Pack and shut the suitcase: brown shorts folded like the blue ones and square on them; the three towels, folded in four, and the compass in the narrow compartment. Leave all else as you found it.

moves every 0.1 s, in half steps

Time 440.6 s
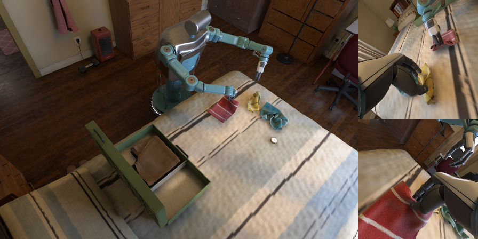C552 R630831565511599510570485570005t516527624i520546624m504546625e542783552 L680803600499600499523501597040t515480624i521426625m504426625e658778683

R472478469513502489500
R471476471513500489500
R469478470513500489500
R470490468515502487500e457512478
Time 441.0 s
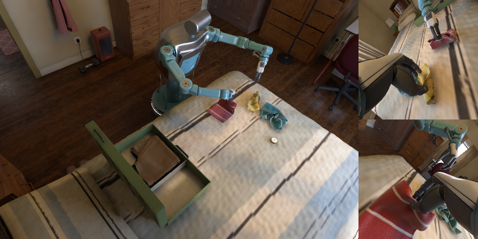C552 R624826559519596518568473568005t516527624i520547624m504547625e532786546 L680803600499600499523501597040t515480624i521426625m504426625e658778683

R470500466515502487500
R468510466515502487500
R468514466515504485500
R468518464515504485500
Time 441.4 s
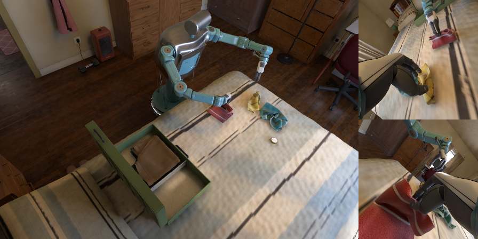C552 R618828552530591528566459563004t515527624i520547624m504547625e523791543 L680803600499600499523501597040t515480624i521426625m504426625e658777683

R468518466515502487500
R471522471513502487500
R473528471513504487500
R475534475513502489500
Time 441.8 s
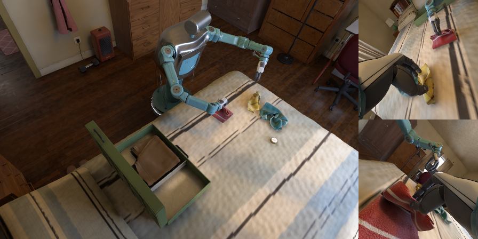C552 R612833546540585536563447557004t515527624i520547624m504547625e518797543 L680803600499600499523501597040t515480624i521426625m504426625e658777683

R477536477511502489500
R479538479511504489500
R481538479509504488500
R485532483508502490500
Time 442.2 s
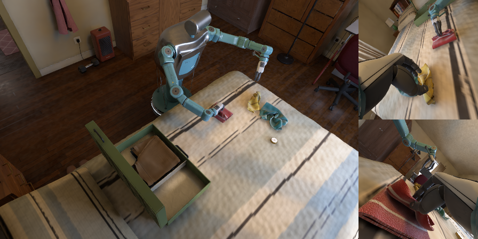C552 R608840542547579540559438552004t515528624i520547624m504547625e517803546 L680803600499600500523501597040t515480624i521426625m504426625e658777683

R489524487506502494500
R494512494
hold
R498500500500500500500
